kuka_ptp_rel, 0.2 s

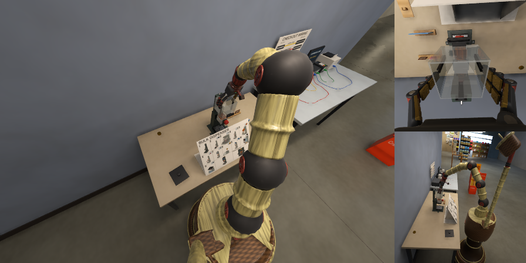R joints 23 24 5 95 12 43 -43, 662 -229 1077, 26 4 -96, -20 98 -1, 109. Torso joints 236. Base. Camera 48 167 1718, 55 -17 -82, -29 -96 0

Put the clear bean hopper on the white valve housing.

PTP_REL {A1 -0.02, A2 0.26, A3 0.20, A4 -0.01, A5 0.09, A6 -0.45, A7 -0.11}
GRIP(99.8)
